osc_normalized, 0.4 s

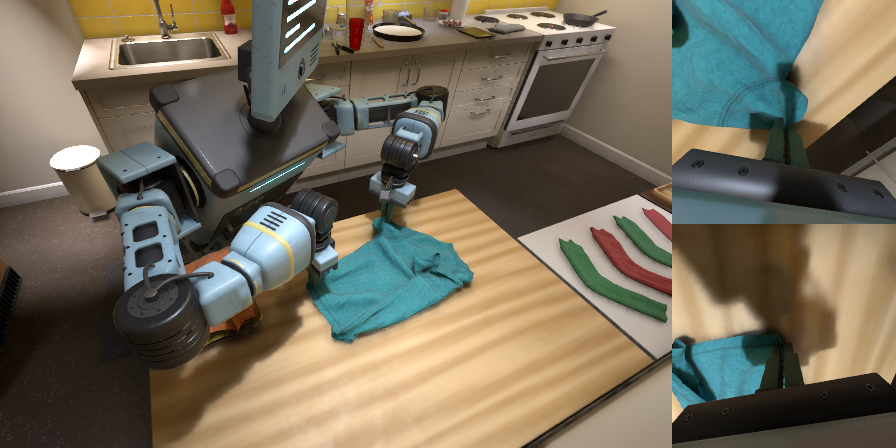R 369 -69 25, -1 0 -100, -98 20 1, 4. L 370 220 32, -1 0 -100, -100 -9 1, 4. Base. Camera 711 -414 648, -47 57 -68, 75 66 4

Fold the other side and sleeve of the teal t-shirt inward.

[-0.053, 0.001, 0.008, 0.000, -0.001, -0.029, 1.00, 0.009, 0.039, 0.014, -0.003, -0.002, -0.208, 0.90, 0.000, 0.000, 0.000]
